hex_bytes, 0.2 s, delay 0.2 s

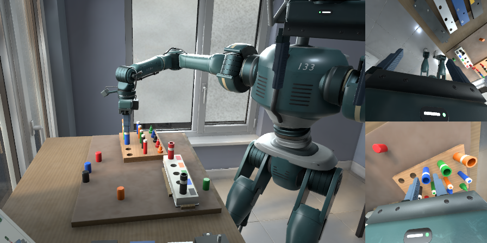R -201 400 1030, -1 100 0, -7 0 100, 35. L 206 86 417, 0 100 0, -71 0 70, 110. Base. Camera 509, 1 34 94, 100 -4 0

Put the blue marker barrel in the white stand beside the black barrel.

8087FE810800800800AF2800800800800800800000800800800
